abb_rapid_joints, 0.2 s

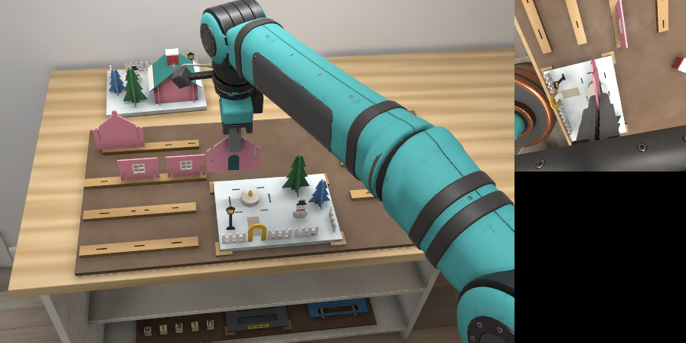R joints -41 8 90 0 81 113, 580 445 159, 1 1 -100, 95 30 1, 2. Camera -108 299 841, 67 10 -73, 18 -98 3
MoveAbsJ [-40.6,8.2,90.3,0.0,80.7,112.9], vmax, fine, tool0;
g_MoveTo 2.2;

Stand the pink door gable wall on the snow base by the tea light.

MoveAbsJ [-40.0,4.5,97.4,-0.1,77.6,112.4], vmax, fine, tool0;
g_MoveTo 0.0;
